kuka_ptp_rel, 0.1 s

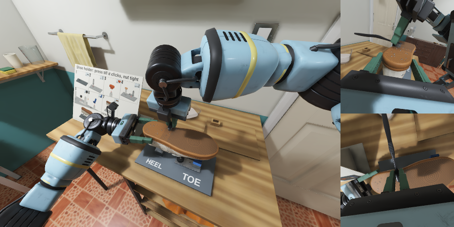R joints 140 16 -96 99 -87 90 109, 513 -37 178, 25 -10 -96, -46 -89 -3, 12. L joints 70 22 -31 86 -59 76 -70, 516 33 140, -22 -98 -1, -97 22 -2, 76. Torso joints 354. Base. Camera 217 -7 465, 77 -7 -64, -8 -100 0

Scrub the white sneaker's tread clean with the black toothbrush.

R: PTP_REL {A1 0.14, A2 -0.38, A3 0.26, A4 1.11, A5 0.23, A6 0.19, A7 1.48}
R: GRIP(0.0)
L: GRIP(66.0)
